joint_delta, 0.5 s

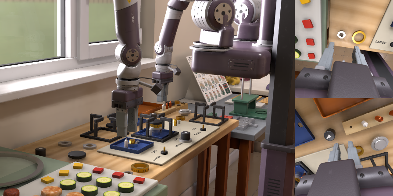R joints 14 52 34 76 2 19 -6, 449 -283 88, -1 1 -100, -17 -99 -1, 21. L joints 52 38 29 117 -3 -5 -50, 228 399 141, 0 -1 -100, -2 -100 1, 46. Torso joints 880. Base. Camera -432 1540 514, 45 -87 -21, -88 -47 3

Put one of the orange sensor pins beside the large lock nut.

R610605430374482585419500 L500500500500501500499500 B500500500
